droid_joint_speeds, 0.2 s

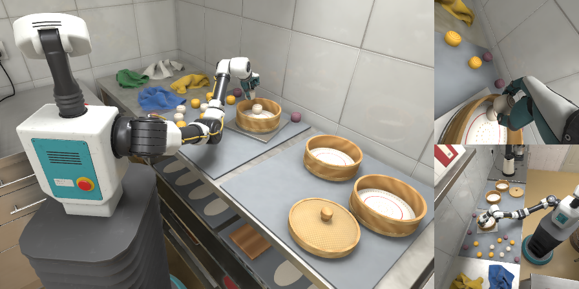R joints 57 24 69 6 -81 -8, 646 -485 152, 9 -27 -96, 98 -15 14, 38, tips 15 19 124, 24 73 125, 6 73 125, -10 41 59, -22 41 53. Torso joints 378. Base. Camera -636 -420 759, 81 6 -58, 8 -100 1

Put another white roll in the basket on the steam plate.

[-0.01, 0.64, -0.17, 1.13, 0.13, -0.83, 0.76, 0.005, 0.005, 0.004, 0.000, 0.000, 0.000, 0.000, 0.000, 0.000, 0.000, 0.000, 0.000, 0.000, 0.000, 0.000, 0.000, 0.000, 0.000, 0.00]
